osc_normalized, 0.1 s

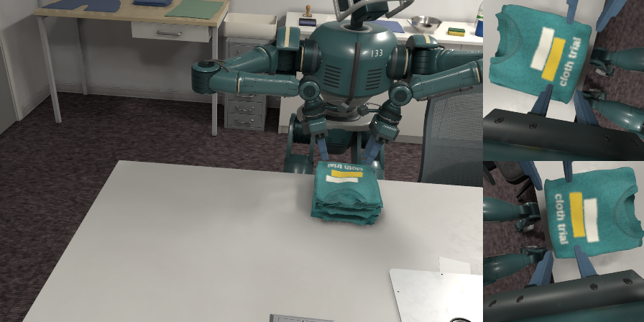R 316 -77 835, 9 30 -95, 99 4 10, 40. L 320 54 836, 12 -29 -95, -99 -4 -12, 40. Base. Camera 1613 -212 1559, -86 -7 -51, -11 99 3

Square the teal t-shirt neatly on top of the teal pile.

[0.000, 0.000, 0.000, 0.000, 0.000, 0.000, 0.28, 0.000, 0.000, 0.000, 0.000, 0.000, 0.000, 0.27, 0.000, 0.000, 0.000]
